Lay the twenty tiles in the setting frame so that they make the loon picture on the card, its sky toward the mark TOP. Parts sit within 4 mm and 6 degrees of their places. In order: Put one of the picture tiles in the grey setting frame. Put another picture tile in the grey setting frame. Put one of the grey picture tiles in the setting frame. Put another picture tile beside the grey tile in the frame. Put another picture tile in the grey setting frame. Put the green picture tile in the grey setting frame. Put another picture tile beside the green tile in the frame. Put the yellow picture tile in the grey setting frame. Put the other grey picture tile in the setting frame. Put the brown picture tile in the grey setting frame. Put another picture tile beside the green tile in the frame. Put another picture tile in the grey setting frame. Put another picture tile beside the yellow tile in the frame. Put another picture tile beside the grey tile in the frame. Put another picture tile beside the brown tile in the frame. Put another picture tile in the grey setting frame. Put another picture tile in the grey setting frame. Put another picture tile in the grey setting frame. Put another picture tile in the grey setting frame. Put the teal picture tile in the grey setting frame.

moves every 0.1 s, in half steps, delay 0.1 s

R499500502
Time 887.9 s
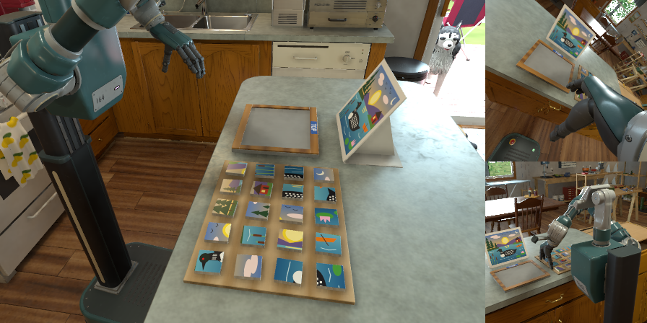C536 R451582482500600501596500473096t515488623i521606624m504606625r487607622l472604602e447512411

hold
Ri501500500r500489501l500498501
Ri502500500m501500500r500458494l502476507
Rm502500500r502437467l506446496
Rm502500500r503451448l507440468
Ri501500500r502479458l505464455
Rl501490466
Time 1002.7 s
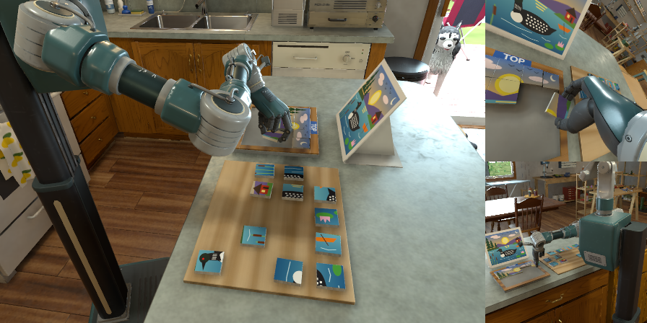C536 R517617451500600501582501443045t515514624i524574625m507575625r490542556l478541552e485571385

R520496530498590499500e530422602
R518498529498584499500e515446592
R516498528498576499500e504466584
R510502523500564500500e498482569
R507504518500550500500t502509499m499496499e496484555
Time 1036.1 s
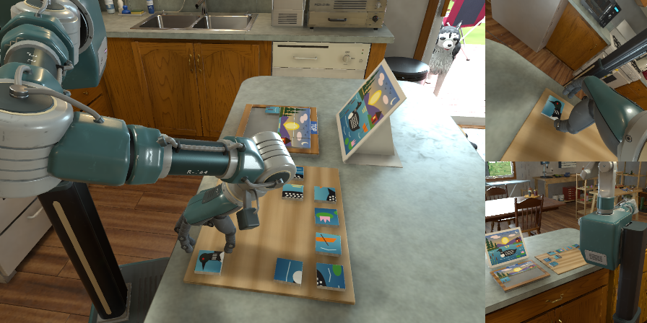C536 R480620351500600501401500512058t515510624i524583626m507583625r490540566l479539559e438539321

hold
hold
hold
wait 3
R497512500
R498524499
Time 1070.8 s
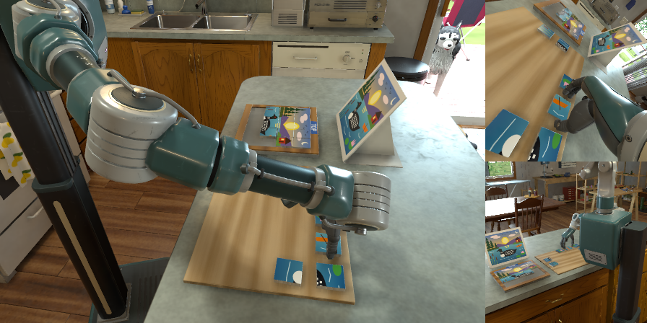C536 R540624359500600500519500598058t515510625i524583626m507583625r490540566l478539560e462547335

R495510504
hold
R496502502
Ri500501500
Rm500501501
hold
Rt500505500i500495500m500495501
Rt500511500i500489500m500489500
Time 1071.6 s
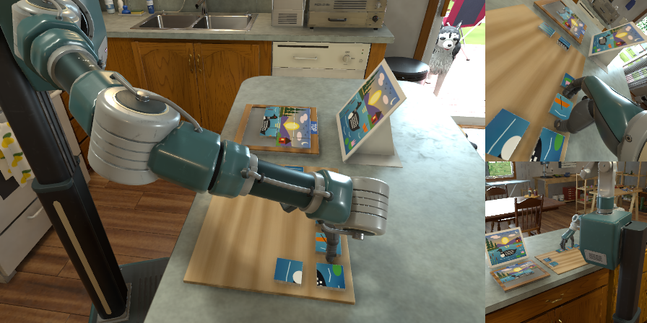C536 R540626360500600501519499598057t515510625i524583626m506582625r490540566l478539560e462548336

Rt500511500i500488500m500488500
Rt500506500i500498500m500494500
Rt501503499i499498499m500500499
Rt501509499i499496499m500498499r500500497l501500498
R496500499
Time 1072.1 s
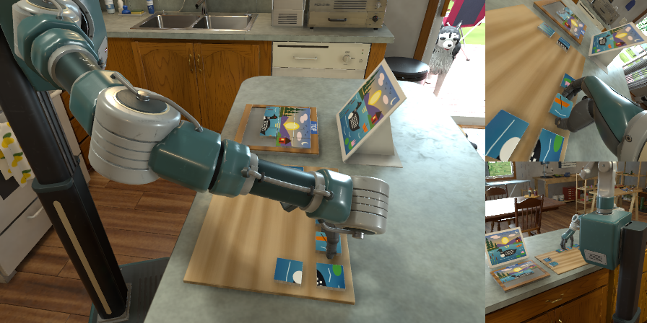C536 R540626360500600501519499598046t515515625i524577626m507577625r490540566l478539560e463548336

R496494499t501508499i500494499m499495499r500500497l501501497
R496484499r500500497
R497472500m500496499l500500498
R495466506500502500500t500509499r500500497l500500498
R492466517500506500500
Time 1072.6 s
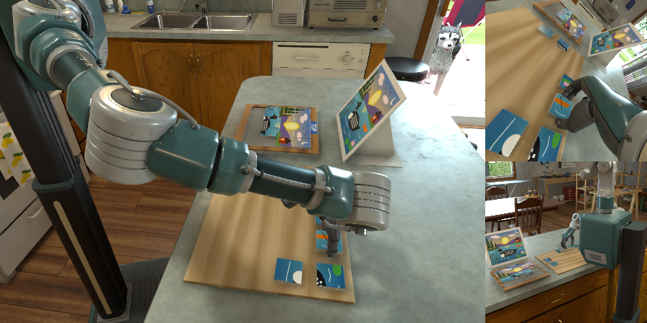C536 R540623359500600500519500598046t515515625i524576625m506576625r491540561l479540556e462547335

R488470531498514499500i499496500r500500497l500501498
R481478554498524499500
R470488578500536500500t501509499r499501498l500501498
R463494603500548500500e470478477
R461498614498552499500
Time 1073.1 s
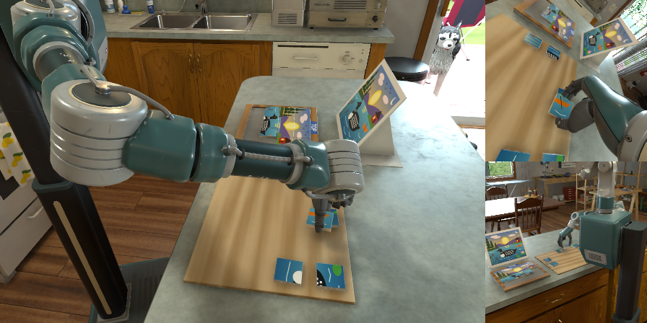C536 R535618372500600500539500592046t514515625i524576626m507576625r490541558l479541553e455543329

R462498605500546500500i500495499r500502499l500501499
R468498591500540500500
R472498582500538500500
R472498582500538500500
R469498582500538500500e519510512
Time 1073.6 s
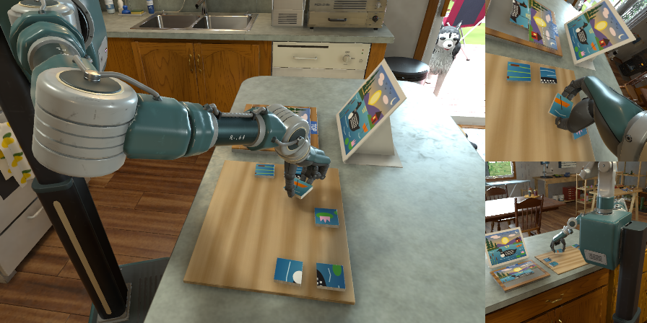C536 R528618396500600499570501572045t515515625i524576625m507576625r490542557l478542552e453539328

R471498584501540498500e522526517
R469500592498544499500
R465500604498550499500
R461498619500554497500
R460498628500560497500
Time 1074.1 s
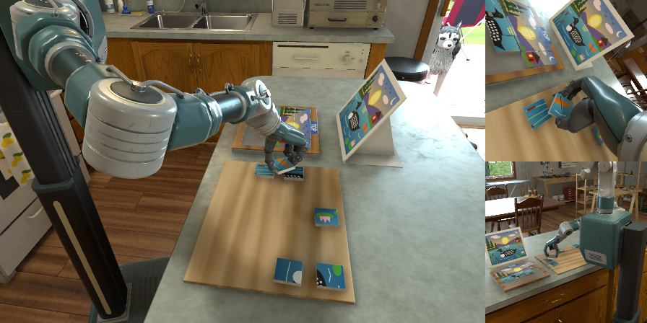C536 R520618419499600499591501541045t515515625i524576625m507576625r490542557l478542552e462545335

R458500629500560497500e591550621
R460502621498556499500e583546635
R465502602498548499500e562540626
R470504578498538499500
R478504554498526499500
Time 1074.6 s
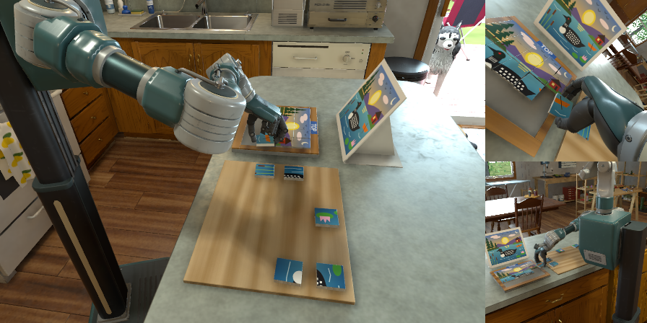C536 R511618449500600500600500495045t515515625i524576625m507576625r490542557l478542552e482558364

R486504535500516500500
R493502520500508500500
R495502509
hold
hold
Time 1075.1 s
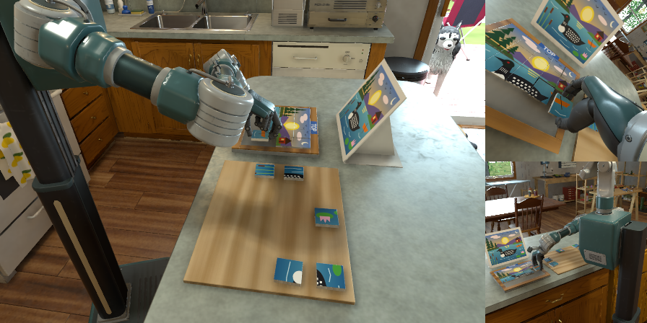C536 R508619455500600500599500484045t515515625i524576625m507576625r490542557l478542552e486562376

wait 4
R498506503500502500500
R498514506
R497518508500502500500
R498514506
R498508506
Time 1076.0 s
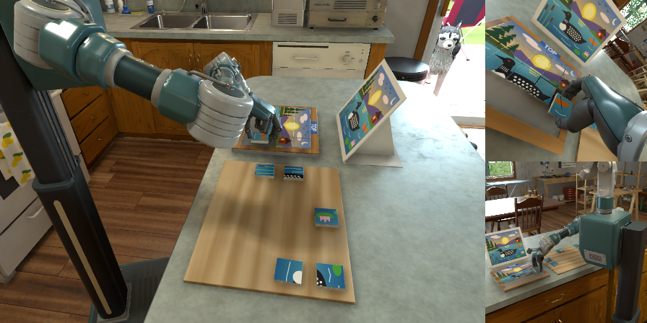C536 R508622456500600500599500484045t515515625i524576625m507576625r490542557l478542552e485564377

R498506506
R498508506
R498512503
hold
hold
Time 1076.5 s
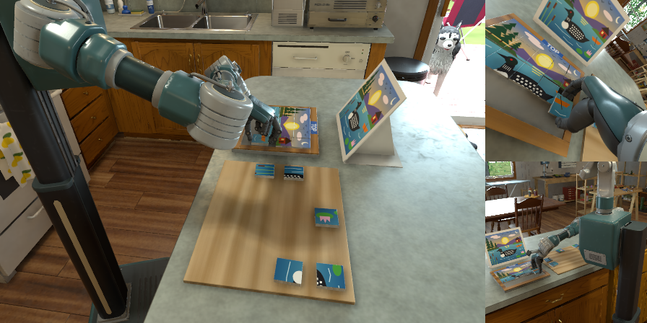C536 R509624457500600500599500483045t515515625i524576625m507576625r490542557l478542552e485565378

hold
R498498503500500497500t501507500i499497500m500498500
R496498502498500493500t500502500i500499500m500499500
R493494500497498485500t500499500i500501500m500501500e504496505
R491490498496498476500t500499500i500501500m500501500
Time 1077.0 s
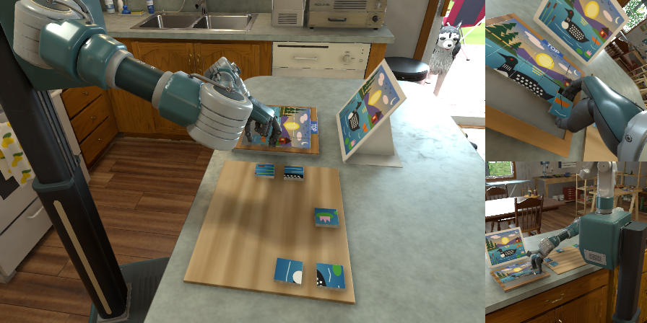C536 R509624457502600500599498483046t515515625i524576626m507577625r490542557l478542552e485566378

R496490499497498478500t500498500i500502500m500502500
R500494500498498483500t500497500i500504500m500503500r500500501l500500501
R511498499t500496500i500506500m500505500r500499502l500498503
R520500497r500498506l501497505
R522500497m500503500r500500504l500499503
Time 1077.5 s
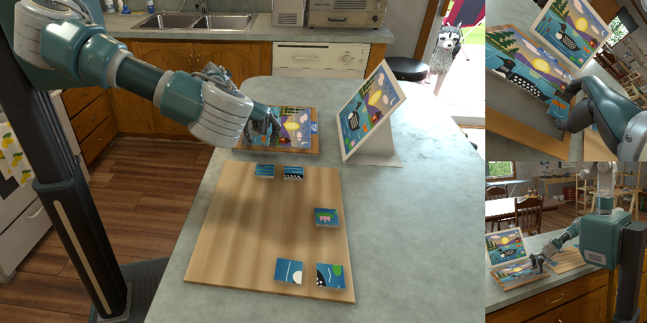C536 R509623456517599498597483485054t514511625i524581626m507581625r490542558l478541553e486565379

R518500499r500499503l500500503
R512498501r500500502l500500502
R506498499t501501500r500500502
Rr500500502l501500502
Rr500500502
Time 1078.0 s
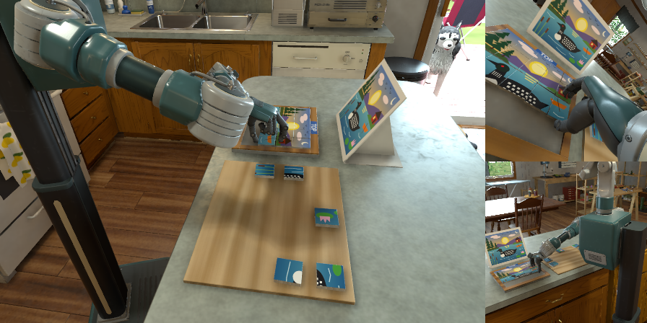C536 R514623455517599497597483485059t515509625i524583626m507583625r490541563l478540558e486565378

hold
Rr500500501l500499501
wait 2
R495496504
R492492504
R493480502499496504500e505482491
R497470498501488508500e503472477
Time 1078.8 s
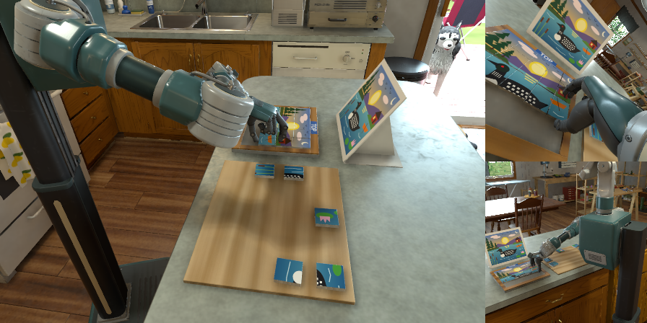C536 R513622455517599498597483485058t515510625i524583626m507583625r490541565l478539560e486564378

R500472490501474511500e497464455
R498484483500456513500e488462433
R497494475499436514500e477454412
R496498469497420513500
R496498469497412513500
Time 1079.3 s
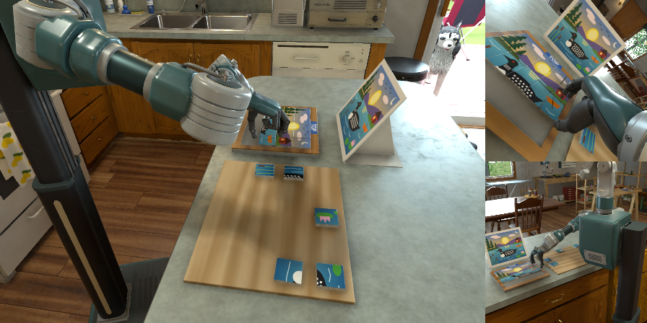C536 R513618452507600500599493515058t515510625i524583626m507583625r490541565l478539560e484556366

R495500471496410512500
R496498472497414508500e475444448
R495500474499420504500e484438465
R496498476502430501500e492440481
R496498479502438501500e496452489
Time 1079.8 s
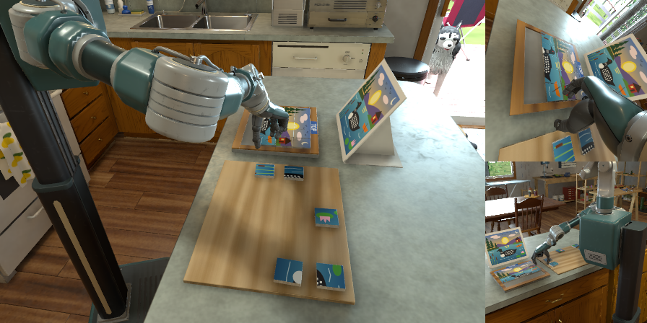C536 R512618444500600499562501578058t515510625i524583626m507583625r490541565l478539560e477542350

R497498480502444501500e498472496
R497500480502444501500e495500494
R496500482502440501500e490536490
R493498480502436501500e487562490
R493498477502428501500e494558501
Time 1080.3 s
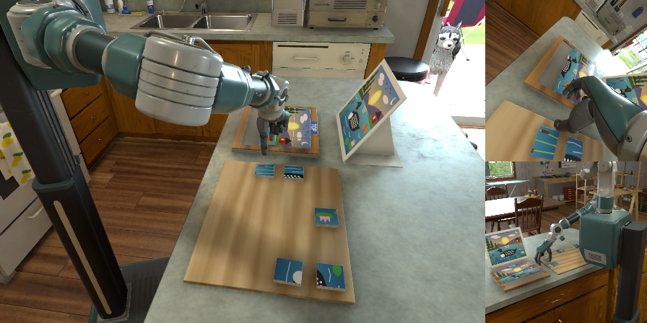C536 R512618439500600499516501599058t515510625i524583626m507583625r490541565l478539560e476538348

R494498472502418501500
R494498472502412501500
R494498472500410500500
R495500471500408500500e530506546
R493500470500408500500e532500550
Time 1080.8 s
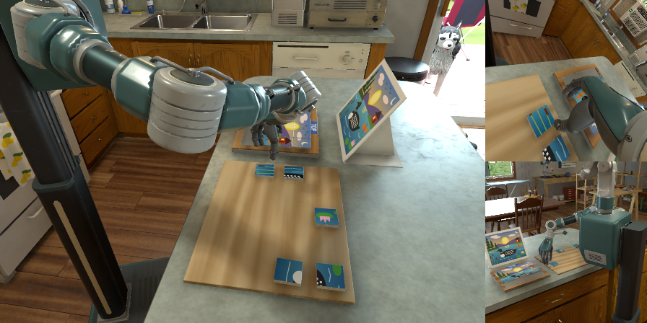C536 R511617431500600501449500586058t515510625i524583626m507583625r490541565l478539560e477548351

R495500471500414500500e529500548
R494504472497420500500e526500545
R497506475497432500500
R497506480497446500500e519494535
R497506488498462499500e511490521
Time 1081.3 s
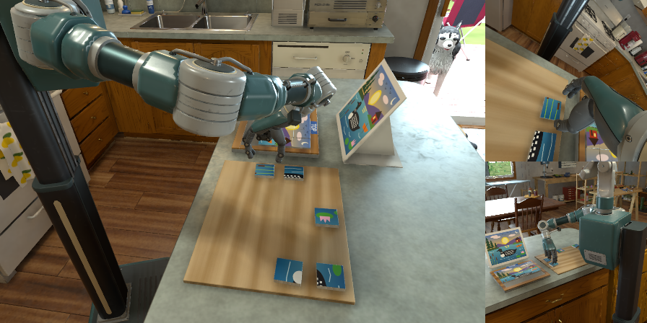C536 R510618424500600501405499531058t515510625i524583626m507583625r490541565l478539560e484548362

R498506493498478499500
R498504496498488499500
R498502499
hold
hold
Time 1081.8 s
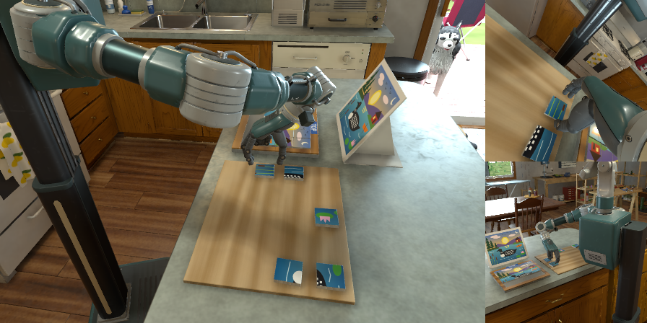C536 R510620422500600501401500512058t515510625i524583626m507583625r490541565l478539560e485547365

hold
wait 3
R496512502
R494524501
R494532501
R497528500
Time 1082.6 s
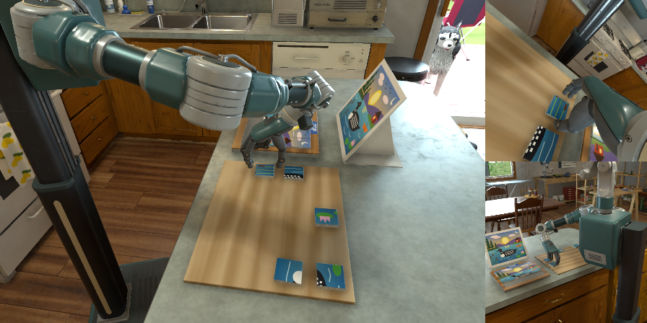C536 R510623422500600501401500512058t515510625i524583626m507583625r490541565l478539560e485548365

R497520500
R497510500
R497504500
R497504500
R497504500499498502500
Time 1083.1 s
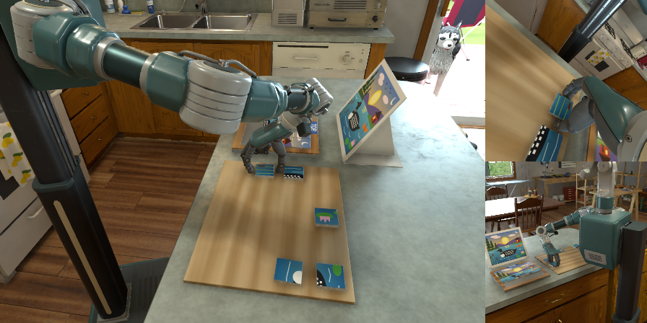C536 R510626422500600501401500512058t515510625i524583626m507583625r490541565l478539560e485550366

hold
Rt499500499m499500500
Rt499505500i500495500m500494500
Rt500511500i500489500m500489500
Rt500512500i500488500m500488500
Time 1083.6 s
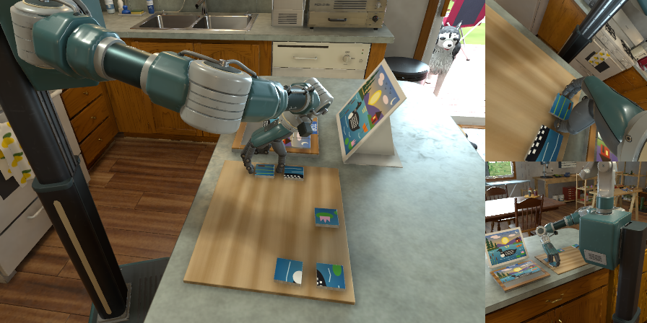C536 R510626422500600500401500511057t515510624i524582626m506583625r490541565l478539560e485550366

Rt500512500i500494500m500495500
Rt500502500i499499500m500500499
Rt500506499i499497499m500498499r500500499l501501498
Rt500508499i499496499m500497499r500500497
Rt500509499i500495499m500496500l501500497
R496500502r500500497l500500497
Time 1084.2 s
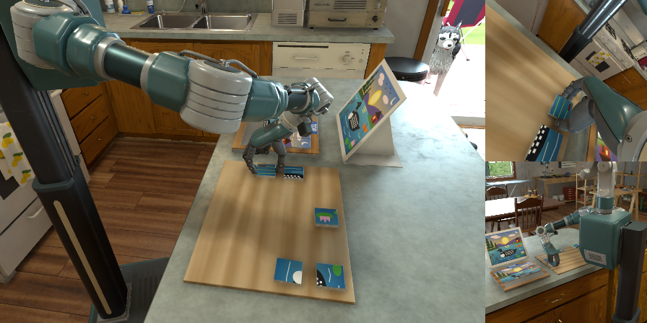C536 R510626422500600500401500511046t515513625i524574625m507574625r490541564l479540558e485550366

R496494502t500510499r500500497
R496486502r500500497l500500498
R496474502r500500497l501501498
R496468505500504497500e500480493
R497466508499508494500t501509499r500501498l500501498
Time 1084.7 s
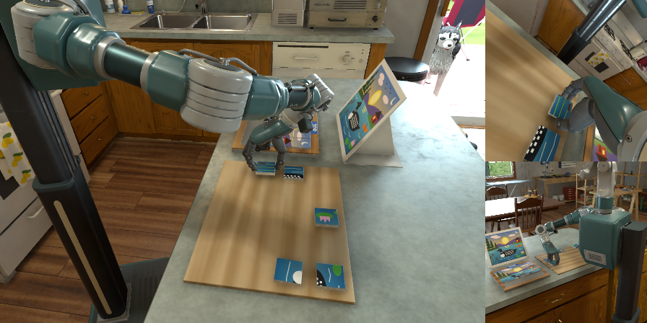C536 R510623422500600500401500511046t515514624i524574625m507574626r490541559l479540554e485549366

R495470519498520493500
R493476535498534493500
R493486552496554492500m499496498r499501499l500501499
R492494570496572492500e498494493
R492500582496586492500
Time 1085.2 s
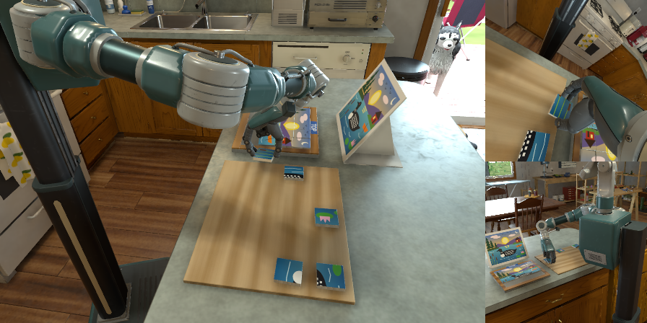C536 R509618430505600497409506540045t515514624i524574625m506574625r490542557l478541552e485546363

R493498588495590491500
R492500589495590494500
R493500588498590496500e507486510
R493500585500588497500
R493498578500582497500
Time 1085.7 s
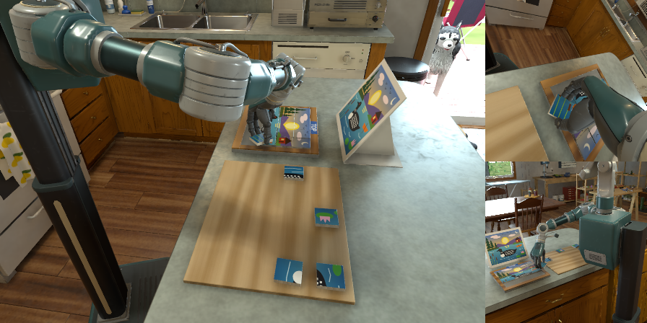C536 R508618451504599489463512592045t515514624i524574625m506574625r490542557l478542552e485544364

R494498574501578498500
R495500569501574498500
R493500568500570497500e514508538
R492500572500572497500e508554542
R493500578500582497500e506580555
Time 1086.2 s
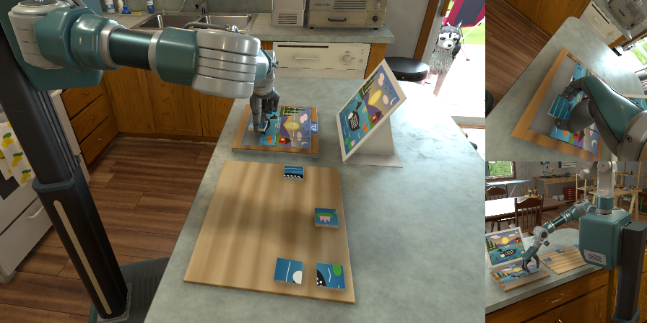C536 R507617467497599488521512597045t515514624i524574625m506574625r490542557l478542552e489540373

R495500582500590497500e509568577
R494500586498592496500e512544603
R494500586498592496500
R493500585498592496500
R493498581500588497500
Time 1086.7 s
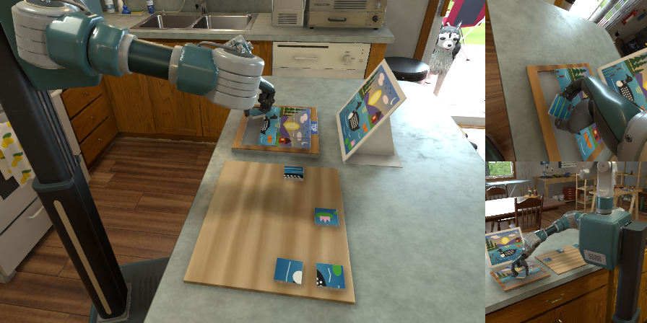C536 R505617490489599494586512549045t515514624i524574625m506574625r490542557l478542552e492554394

R493500575500580497500
R494502561498568499500e479514610
R492502547498552499500
R496500532498536499500
R497502520498522499500
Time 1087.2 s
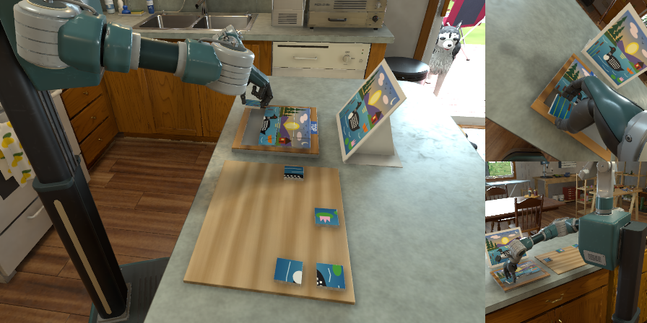C536 R504618506488599501599512493045t515514624i524574625m506574625r490542557l478542552e488560421

R498502509498512499500
R498500503
hold
R497500500
hold
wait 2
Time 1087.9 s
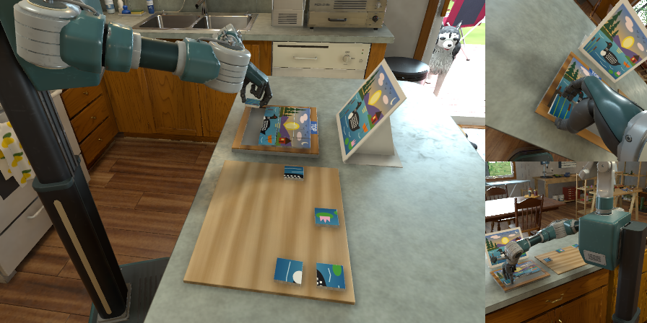C536 R504618508488599502598512485045t515514624i524574625m506574625r490542557l478542552e486560427

hold
hold
hold
Ri499495499m501497500r500501499
R498498499
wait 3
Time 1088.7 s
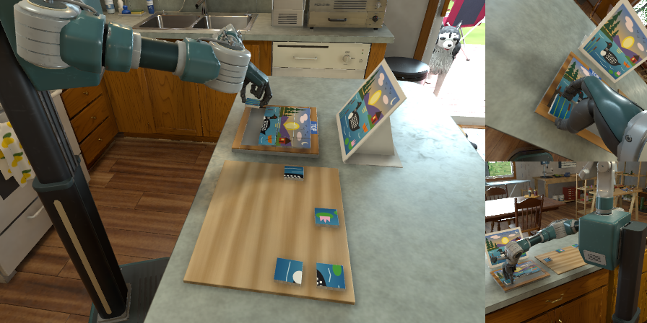C536 R504618508488599502598512485046t515514624i524574625m507575625r490543556l478542552e486560427

R497508498501500498500
R495516496
R495522496
R497520500
R499514504
R500508507
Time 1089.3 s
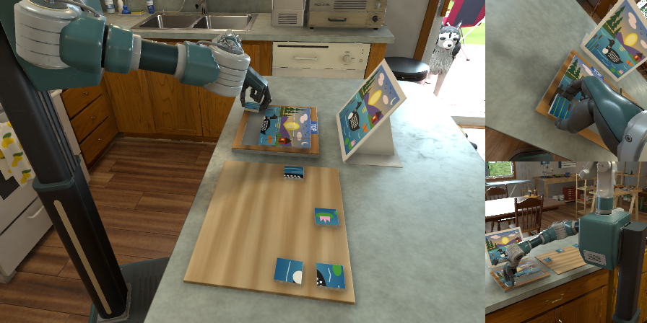C536 R504622507489599502598511485046t515514624i524574625m507575625r490543556l478542552e485563426

R498504506
R498504503
hold
hold
hold
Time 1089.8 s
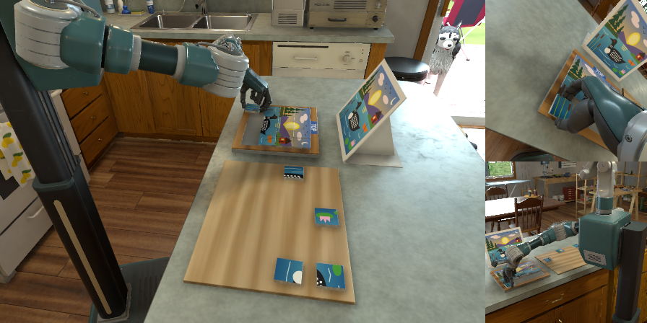C536 R504624508489599502598511485046t515514624i524574625m507574625r490543556l478542552e485563427

R497500500500500497500t501505500i500498500m500498500
R497498500498500493500t501500500i500499500m500499500
R493494500496500482500t500499500i500501500m500501500
R490490497496500472500t500498500i500502500m500502500e492512507
R491490495496500469500t500498500i500503500m500503500e490518507
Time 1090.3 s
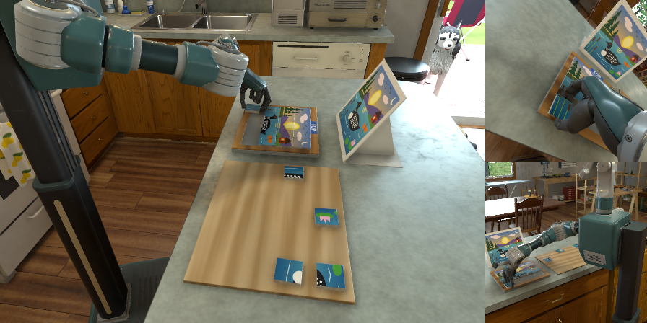C536 R504623508494600501599506485048t515512624i524575625m507575626r490543556l478542552e484563428

R496494495497500475500t500497500i500505500m500505500r500500501l500500501e488524506
R508496496497500485500t500497500i500507500m500507500r500499502l500500503
R518500496t500499500r500498506l501498505e496512495
R525498497t500501500r500499504l500499503
R521500496m499501500l500499502
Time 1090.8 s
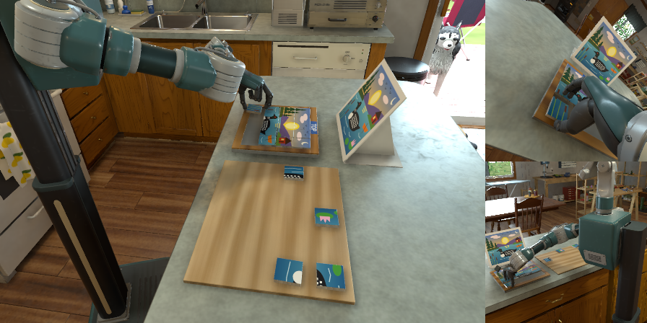C536 R507622507512599498598488485059t515509624i524583625m507583626r490541561l478540556e483567429

R515498497r500500502l500500502
hold
Rr500500502
Rr500500502l501500501
R500500500r500500502
Rl500499501
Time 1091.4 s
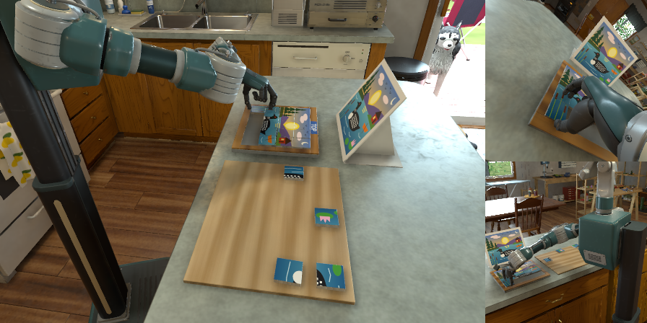C536 R509622506512599498598488485058t515510624i524583625m506584626r490541564l479540558e483567428

Rr500499501l500499501
Rr500499501
hold
R494498501
R492496501
R492486497
R496474489502500504500
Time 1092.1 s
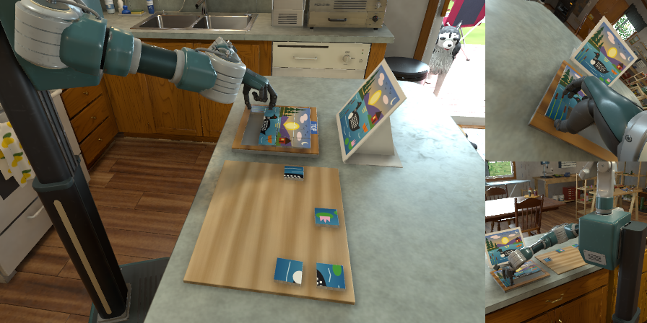C536 R509622506512599498598488485058t515510624i524583625m506584626r490540566l478539560e483567428

R500472467501500508500
R502484441501502508500
R504496410501502508500e522500413
R504500380501502508500e522498380
R507498359500500510500e515496360
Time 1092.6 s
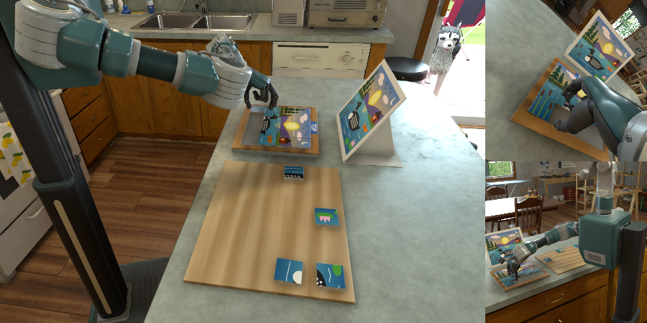C536 R509618496506600499598493484058t515510624i524583625m506584626r490540566l478539560e486566416

R507500354500500510500e502494353
R505500355501502508500e491488354
R504500357e480484356
R504500357e467480356
R504500357499502502500e455474359
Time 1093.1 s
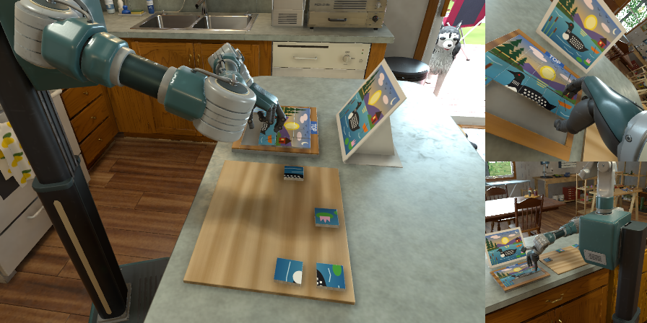C536 R511617459500600501599500483058t515510624i524583625m506584626r490540566l478539560e486564379

R505498355e443468365
R504498357e430464371
R504500357500502500500e418460377
R504500357e410456388
R504500357e403452397
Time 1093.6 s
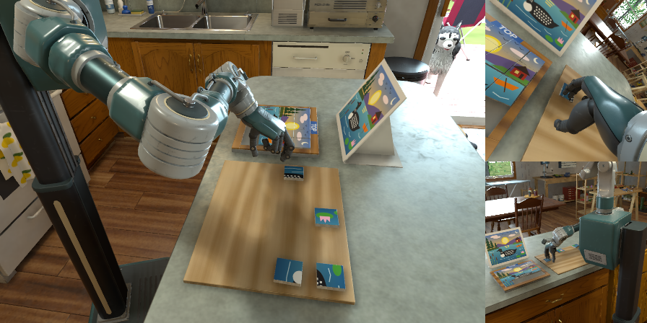C536 R513617422500600501598500482058t515510624i524583625m506584626r490540566l478539560e470556346

R504498357500502500500
R506498358
R507498356500502500500
R504498357500502500500
R505500355
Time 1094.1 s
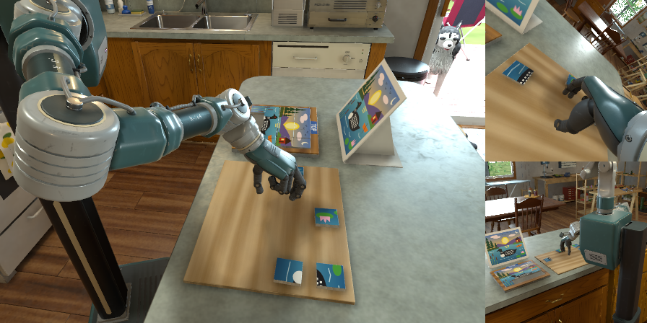C536 R515618385500600501598500481058t515510624i524583625m506584626r490540566l478539560e445544324

R505500362500502500500
R504502374
R502504396498502499500
R502504418498502499500
R500504444
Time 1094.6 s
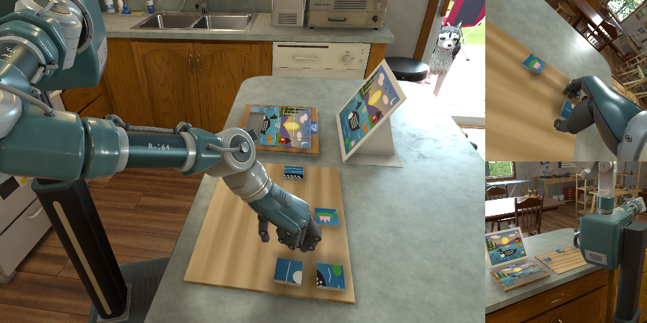C536 R516618352500600500598500479058t515510624i524583625m506584626r490540566l478539560e427535317

R500504467
R498502483
hold
R497500500
hold
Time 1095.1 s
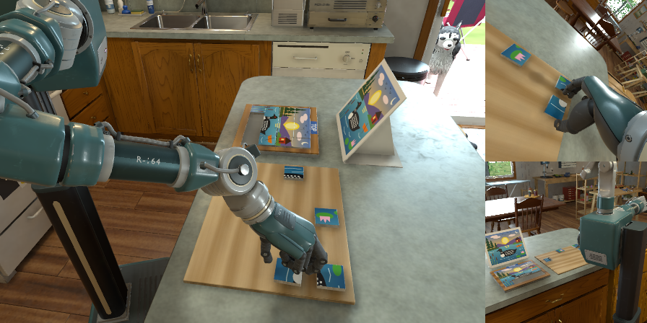C536 R517619343500600500598500479058t515510624i524583625m506584626r490540566l478539560e424534317

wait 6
R498498503
hold
hold
hold
R499510504
R501522506
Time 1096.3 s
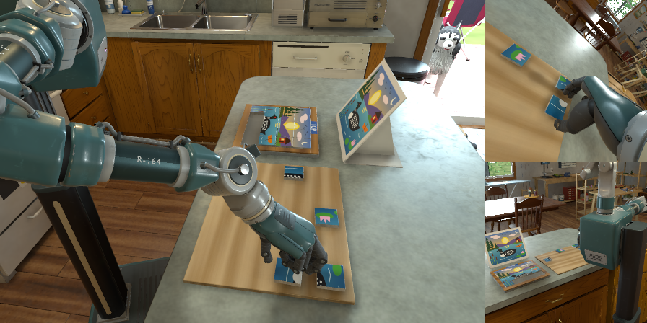C536 R517620343500600500598500479058t515510624i524583625m506584626r490540566l478539560e425534317

R501530506
R498526503
R497518500
R497510500
hold
